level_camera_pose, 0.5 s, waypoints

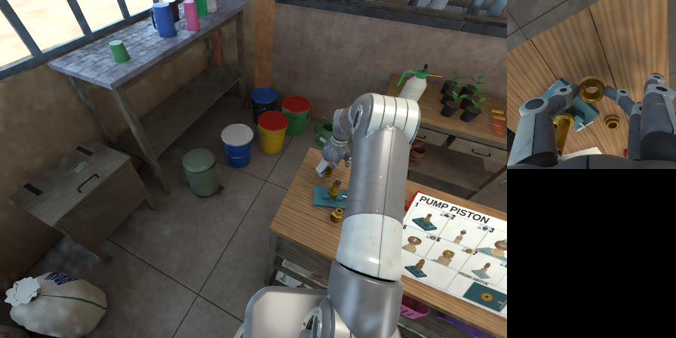R 331 812 673, 0 100 1, 80 0 60, 42, tips 0 -34 175, 30 104 173, 0 32 177, -30 101 174. Base. Head 4 50. Camera 1723, 0 77 64, 100 0 0
R583703418500600501580500560042t500500500i500500500m500500500r500500500 B500500500 E500500

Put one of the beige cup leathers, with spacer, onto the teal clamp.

R584680404500600500552500585028t500532488i500504497m500454479r500495502
